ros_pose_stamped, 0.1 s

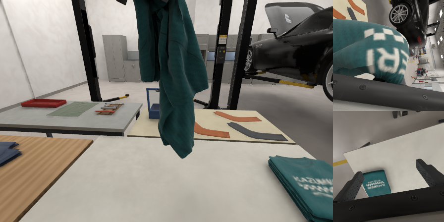R 270 -339 1368, 0 0 -100, 0 100 0, 110. L 534 74 1512, 60 -74 -30, -30 -55 78, 8. Base. Head 8 22. Camera 132 14 1392, 92 13 -38, 14 -99 0
right_pose: {position: {x: 0.2699, y: -0.3395, z: 1.3681}, orientation: {x: 0.000, y: -1.000, z: 0.001, w: 0.000}}
right_gripper: {position: 0.1100}
left_pose: {position: {x: 0.5335, y: 0.0739, z: 1.5122}, orientation: {x: 0.806, y: 0.025, z: 0.356, w: 0.472}}
left_gripper: {position: 0.0076}
base: {forward: 0.0000, left: 0.0000, turn_left: 0.000}
head: {pan: 0.140, tilt: 0.385}

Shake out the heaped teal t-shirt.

right_pose: {position: {x: 0.2694, y: -0.3401, z: 1.3680}, orientation: {x: 0.000, y: -1.000, z: 0.001, w: 0.000}}
left_pose: {position: {x: 0.5327, y: 0.0728, z: 1.4652}, orientation: {x: 0.806, y: 0.023, z: 0.354, w: 0.474}}
left_gripper: {position: 0.0054}
base: {forward: -0.0001, left: 0.0000, turn_left: 0.000}
